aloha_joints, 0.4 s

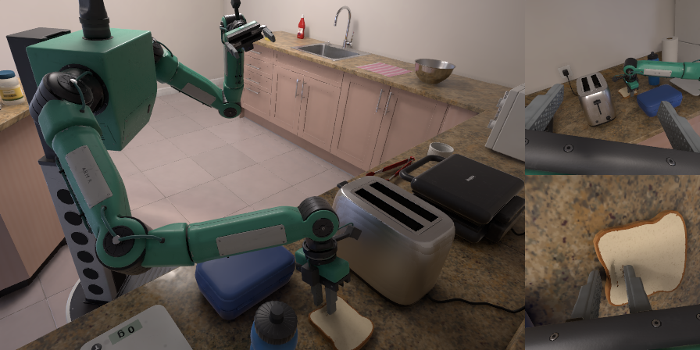R joints 52 42 -39 72 -137 92 -33, 724 -485 25, 20 -19 -96, 68 -68 28, 27. L joints 48 26 -8 133 -104 74 -14, 489 94 430, 44 -89 -11, -85 -38 -37, 110. Torso joints 696. Camera 601 -971 648, -5 84 -53, 99 9 5
[0.841, 0.452, -0.148, 2.329, -1.810, 1.292, -0.245, 1.00, 0.910, 0.741, -0.676, 1.250, -2.396, 1.609, -0.577, 0.24, 0.696]

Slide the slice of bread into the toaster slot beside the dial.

[0.841, 0.452, -0.149, 2.329, -1.811, 1.292, -0.245, 1.00, 0.898, 0.738, -0.680, 1.239, -2.397, 1.588, -0.578, 0.24, 0.696]
